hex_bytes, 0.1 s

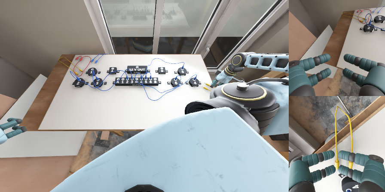R 469 539 368, 0 100 0, -64 0 -77, 6, tips 19 -12 107, 19 10 106, -19 11 106, -19 -10 106. L -547 393 89, -40 62 67, 92 23 32, 26, tips 19 21 109, 19 -21 109, -19 -21 109, -19 21 109. Base. Head -30 61. Camera 576, 0 88 48, 100 0 0

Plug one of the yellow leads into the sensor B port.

7FE803846800800800FC5800812803800800800800800800800800800800800800800800800C5A800800800800800800800800800800800800800800800800800
